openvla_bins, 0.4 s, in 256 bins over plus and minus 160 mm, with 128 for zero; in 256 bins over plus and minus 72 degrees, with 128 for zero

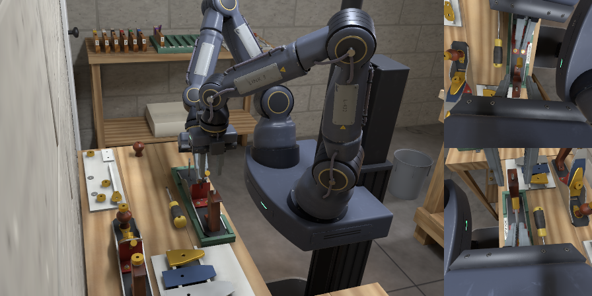R -55 76 1235, 11 96 -24, -96 3 -28, 4. L -30 58 1143, -8 84 54, 95 -10 30, 34. Base. Camera 1612, 6 -88 -47

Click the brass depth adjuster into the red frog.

129 130 127 128 128 127 1 128 128 128 128 128 128 78 128 128 128
